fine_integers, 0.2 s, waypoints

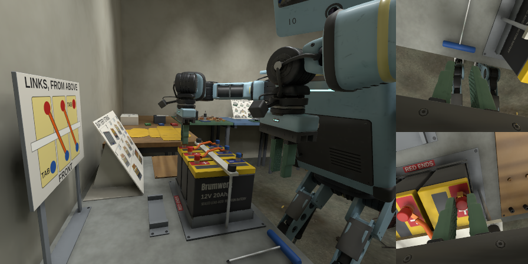R 489 -267 188, 0 -1 -100, -16 -99 1, 16. L 416 105 208, -5 0 -100, -16 -99 1, 22. Base. Camera 751 364 352, -44 -88 -19, -90 44 5
48936,-26663,18845,31253,-2574,-34,1579,41605,10547,20824,31222,-2525,-767,2179,0,0,0

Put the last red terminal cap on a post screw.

48933,-26668,18745,31295,-2578,-14,3079,41612,10553,20834,31220,-2528,-800,2179,16,0,2
